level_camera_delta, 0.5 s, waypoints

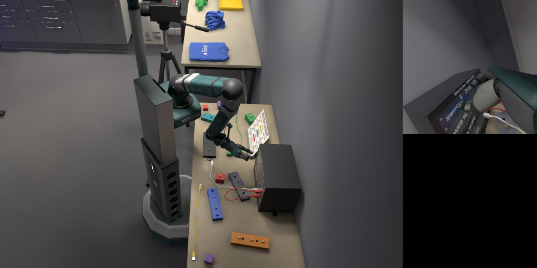R 283 1204 993, 93 37 -4, 4 -22 -97, 15, tips 15 26 124, 16 68 125, 6 43 74. Base. Camera 1423, 1 73 69, 100 -2 0

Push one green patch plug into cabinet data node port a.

R548469636488463493500t500500499i500500500m500500499 B500500500
